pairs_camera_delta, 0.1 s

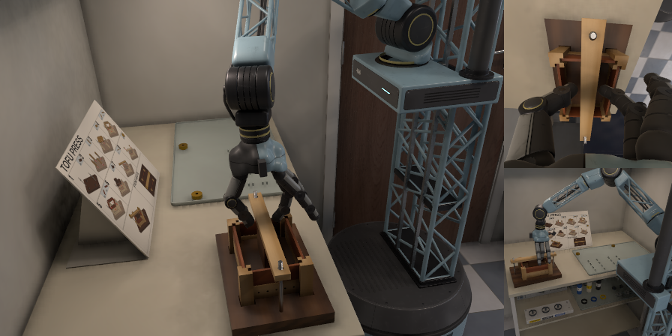R 22 100 951, 9 90 42, 98 -15 12, 38, tips 0 -31 175, 30 103 171, 0 30 178, -30 105 172. Camera 687, -4 -88 -48

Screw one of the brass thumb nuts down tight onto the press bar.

position x=+0 y=-1 z=+0 grip=+6 thumb thumb_x=+0 thumb_y=-3 thumb_z=+0 index index_x=+0 index_y=+16 index_z=-10 middle middle_x=+0 middle_y=+2 middle_z=+0 ring ring_x=+0 ring_y=+14 ring_z=-10
